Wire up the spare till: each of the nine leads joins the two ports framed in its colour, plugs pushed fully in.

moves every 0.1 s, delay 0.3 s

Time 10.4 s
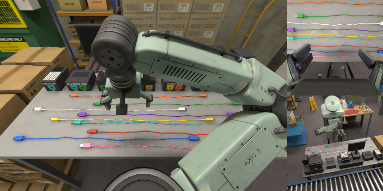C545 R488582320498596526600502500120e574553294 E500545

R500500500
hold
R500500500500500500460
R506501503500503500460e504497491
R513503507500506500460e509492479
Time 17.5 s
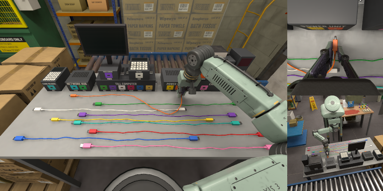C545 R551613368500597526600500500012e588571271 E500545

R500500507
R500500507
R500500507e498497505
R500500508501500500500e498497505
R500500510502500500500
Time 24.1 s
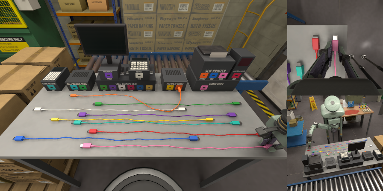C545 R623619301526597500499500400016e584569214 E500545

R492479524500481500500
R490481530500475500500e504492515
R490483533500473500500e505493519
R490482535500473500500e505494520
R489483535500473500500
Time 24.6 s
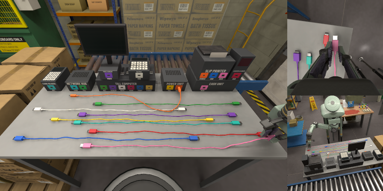C545 R621609307525597504517500401016e585566218 E500545

R489484533500473500500
R489483534501472500500
R489484533501473500500
R489483534501472500500e503495527
R489483533500473499500e502494529
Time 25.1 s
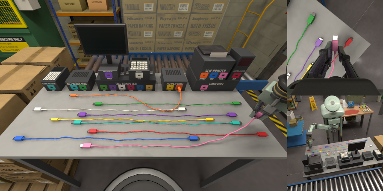C545 R615599325520597516563500422016e588563230 E500545

R489483534500473499500e501495531
R489484533500473500500e500496532
R490486534500475500500e498496532
R491492536501478500500e498499536
R493501535501483500500e497501533
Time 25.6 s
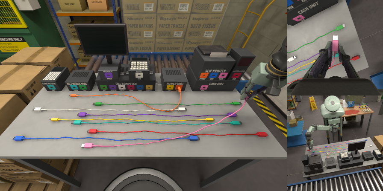C545 R609590344509597524593500464016e590561245 E500545

R496509531500490499500
R498513526500496499500
R500512520
R500508512
R500504505
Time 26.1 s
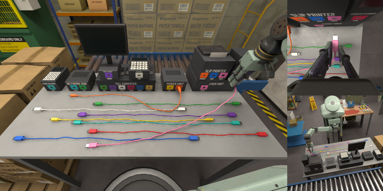C545 R605588362500597525600500499016e588560264 E500545

hold
hold
R500500500500499500500
hold
hold
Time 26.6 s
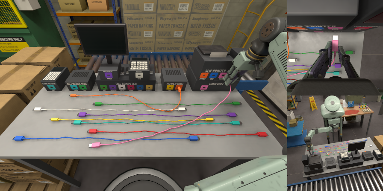C545 R605592368500597526600500500016e587562269 E500545

hold
hold
R501499504
R501499509
R500500510
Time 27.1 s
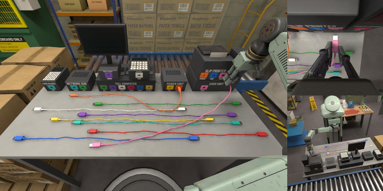C545 R605592368500597526600500501016e587563269 E500545

R500500508
R500500507
R500500508501500500500
R500500508
R500500509
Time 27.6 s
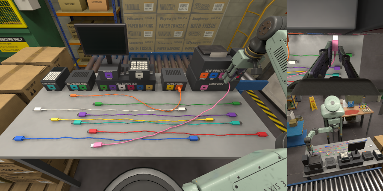C545 R605592372500597525600500500016e586562273 E500545

R500501512502501499500e498497508
R500501514503500499500e498499507
R501501516504500500500e498502507
R500501515505501500500e499500503
R500501513e500500500
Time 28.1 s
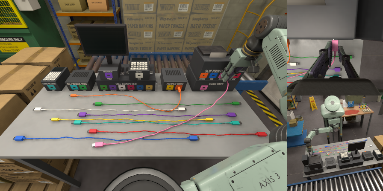C545 R605592375500597525600500500016e585562277 E500545

R500501510504500499500e501502500
R500501505503500499500
R500501501502500499500
R500501500501500499500
hold
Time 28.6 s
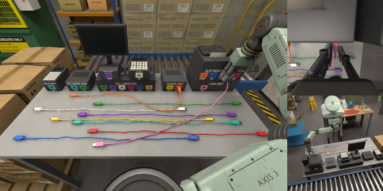C545 R605591376499597525600501500016e585561278 E500545

hold
R500501501500500500510
hold
hold
hold
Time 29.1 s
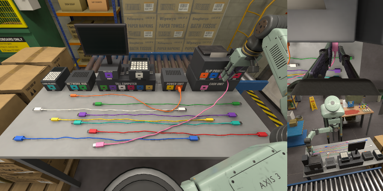C545 R605592376500597526600500500016e585562276 E500545

R500495497
R500487493
R499482485
R498481475500499500500
R490484471500496500516e506494472
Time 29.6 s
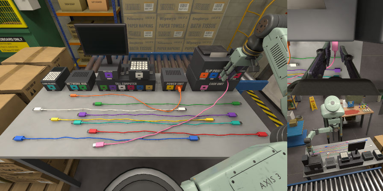C545 R605590375500597526600500500026e585561276 E500545

R475487473500492500500e505494471
R460490476500488501500e505500476
R448493477500484501500e504502479
R441496476499482501500e503503481
R438498475499481500500e503506484
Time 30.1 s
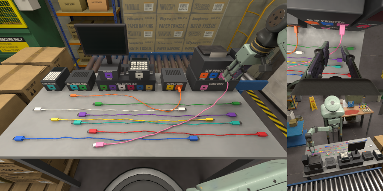C545 R599582363499596527600499506034e587558265 E500545

R438499475499481501500e502505490
R440500475499481501500e502506493
R439501475499480501500e501504498
R438501475499480501500e501504501
R439500475499481501500e500502505
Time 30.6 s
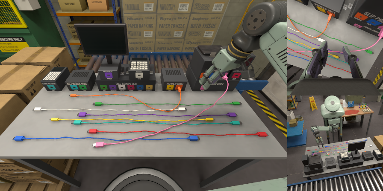C545 R566580348490597524592499540042e589560255 E500545

R439500475500481501500e499500509
R438500475500480501500e499500514
R438500475499480501500e497496520
R437500475499480501500e495494526
R438500475499481501500e493491529
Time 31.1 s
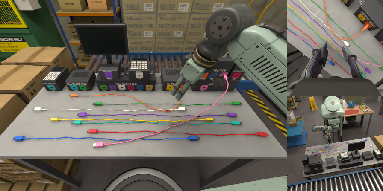C545 R536580336484597520574498567042e589561255 E500545

R437500475499481502500e490489533
R438500475499481502500e487487537
R440503475499481501500e483486541
R440507475500481501500e479485543
R442517476500481501500e476488544
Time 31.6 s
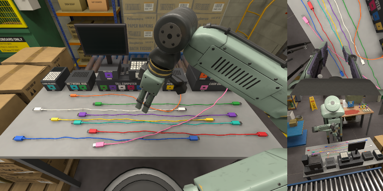C545 R500580321477597512543499590042e586556268 E500545

R446529478499483501500e475493544
R455537481499486501500e476498539
R464540485500489501500e479501532
R472535488500491502500e482502525
R481525493500494502500
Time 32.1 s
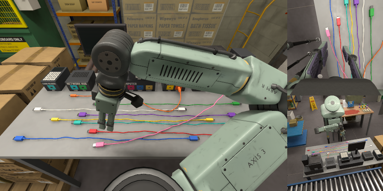C545 R470590308475597503512500599042e574548291 E500545

R490514496500497501500
R496505498
hold
hold
R501508501497497500483
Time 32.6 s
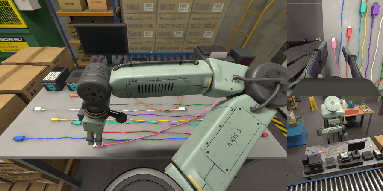C545 R459604303474597500500500600042e566548303 E500545

R502518501495495500500
R502523501494494500500
R502523500494494500500e500517507
R502520500496496500500e499512504
R501516499498498500500e500507502
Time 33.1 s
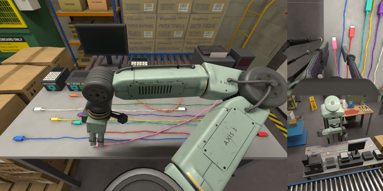C545 R460609303474596494495505600033e566552305 E500545

R500513498
R500511499500500500475
R500507499
hold
hold
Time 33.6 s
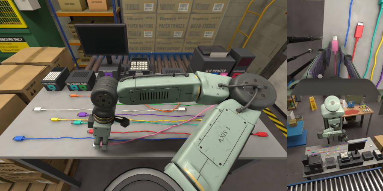C545 R460618303475596487490511599025e566559307 E500545

hold
hold
R500498501
R501490501
R502479501
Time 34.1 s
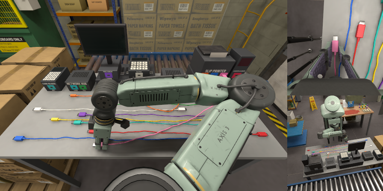C545 R460620303475596487490511599017e566559307 E500545

R507470502500502499500
R512463505500505500500e509487483
R519455508500507500500e515487476
R525448510500509500500e515487472
R527445512500511500500e515487471
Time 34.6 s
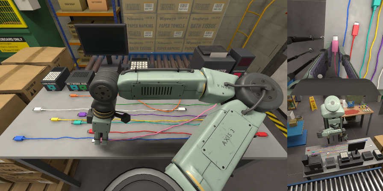C545 R462609304475596488492510599016e567557305 E500545

R528445512500511500500e511486473
R529446512500511499500e509486475
R532447514501512499500e507485475
R537450516501514499500e507486473
R542454518501516499500e507488472
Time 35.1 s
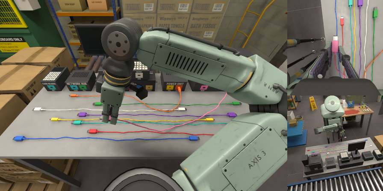C545 R476581310473596494510509599016e575550291 E500545

R546463520500518499500e507492473
R551469522501520499500e507493471
R555478523501521499500e508497471
R558486525501522499500e507500473
R560494526501523498500e507503476
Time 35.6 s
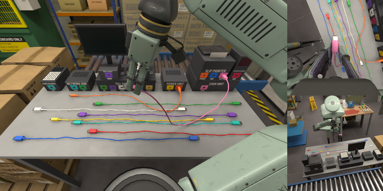C545 R498556319473596503538508592016e579544276 E500545

R561498526501523498500e506503478
R561500526502523498500e504501481
R561503525502523498500e503501484
R561509525501523498500e503502487
R559516525501523498500e503504491
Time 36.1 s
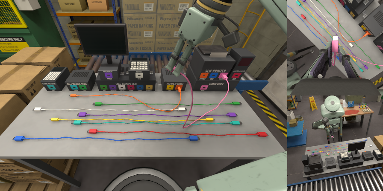C545 R529551332478596515572506570016e583544263 E500545

R556525523501522498500e504508492
R550534521501519498500e506514493
R545543519501517498500e507518494
R539550516500515498500e508522494
R534555514500513498500e508525494
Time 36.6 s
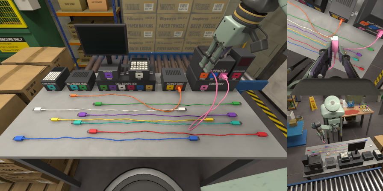C545 R560559345488597523593503535016e585546257 E500545

R530557513501511498500e508527495
R527558512501510499500e507528496
R525557511500510499500e505525499
R520550514500508499500e504523503
R514540518500505499500e502518510
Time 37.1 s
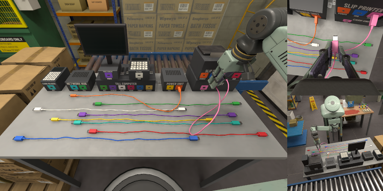C545 R579586353496597526599501512016e589559254 E500545

R508532521500503499500e500512516
R504527522500502499500
R501519519
R501514516
R500507509
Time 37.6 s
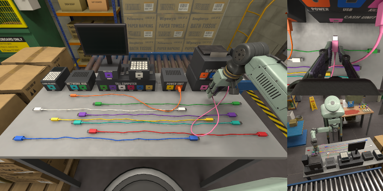C545 R587608362499597525600500501016e590569258 E500545

R500502503
hold
hold
hold
hold
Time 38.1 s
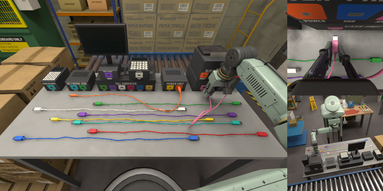C545 R587613368500597526600500500016e590572264 E500545

hold
hold
hold
R501500503500500507500
R501500505500500513500
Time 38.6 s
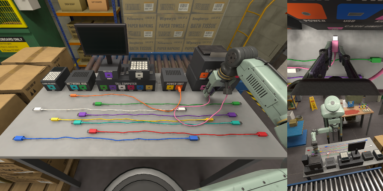C545 R587613368500597526600500500016e590572264 E500545

R501501506500500510500
R500500506
R500499507
R500500507
R500500508
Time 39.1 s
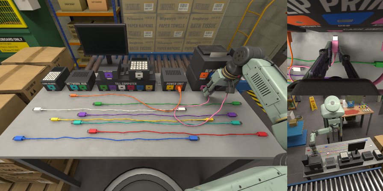C545 R588613370487596526599513500016e590575266 E500545

R500500507
R500500507e498495505
R500500508e498495505
R500501509502501499500e499499505
R500501511
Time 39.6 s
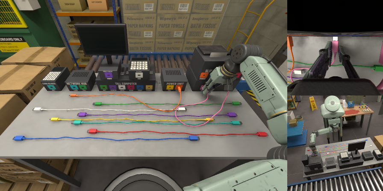C545 R588613373488596525599513501016e589575270 E500545

hold
hold
hold
R500502510503500501500
R500502514504501500500
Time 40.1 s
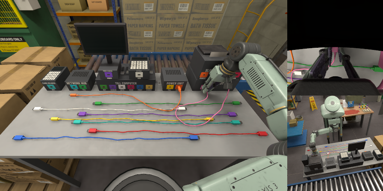C545 R588612375489596524599512500016e588573272 E500545

R500502517505501500500
R500502517
R500502512
R500501508
R500501503502501500500
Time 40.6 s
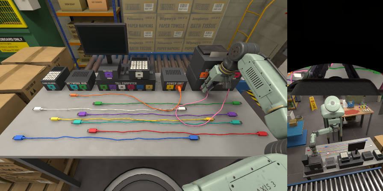C545 R588612377489596526599511500017e588573273 E500545

R500501499501501500500
R500501498
hold
R500501499500500501500
hold
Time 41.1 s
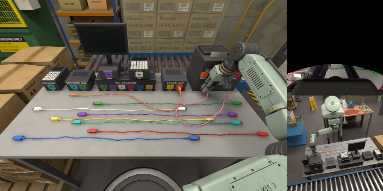C545 R588612376489596527599511500016e588573272 E500545

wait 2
R500501500499500501510
R500501500499500501505
R500500500
R500499497
R500500494
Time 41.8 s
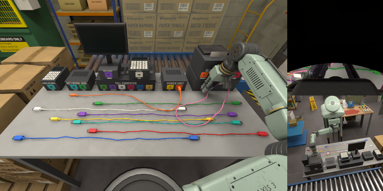C545 R588613377489596526599512500021e588574272 E500545

R500500495
hold
hold
R500500500500500500479
hold
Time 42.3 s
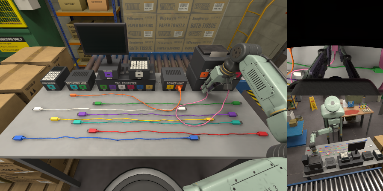C545 R588613375488596526599512500021e588574271 E500545

hold
hold
hold
hold
hold
hold
